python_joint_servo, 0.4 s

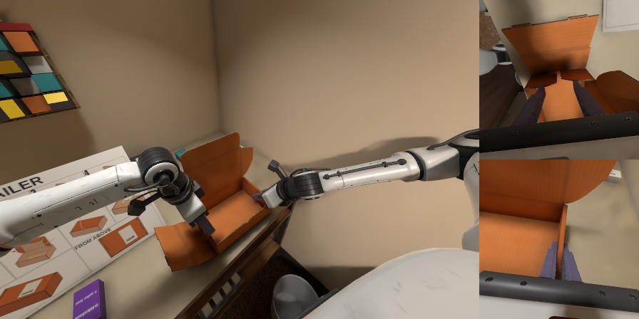R joints 88 73 -119 126 30 -43 68, 478 -275 851, 62 15 -77, 24 -97 0, 10. L joints 81 13 -87 95 -100 79 6, 432 -56 901, 6 -21 -98, 97 25 0, 63. Torso joints 368. Base. Camera 145 -38 1349, 71 -34 -62, -44 -90 0
right.servo_j([1.538, 1.272, -2.076, 2.195, 0.528, -0.743, 1.192])
right.gripper.move(0.010)
left.servo_j([1.413, 0.229, -1.513, 1.653, -1.746, 1.385, 0.099])
left.gripper.move(0.063)
torso.move(0.368)
base.move(0.000, 0.000, 0.000)

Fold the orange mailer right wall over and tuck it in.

right.servo_j([1.526, 1.270, -2.076, 2.198, 0.497, -0.735, 1.203])
right.gripper.move(0.000)
left.servo_j([1.402, 0.229, -1.524, 1.650, -1.752, 1.378, 0.100])
left.gripper.move(0.064)
torso.move(0.367)
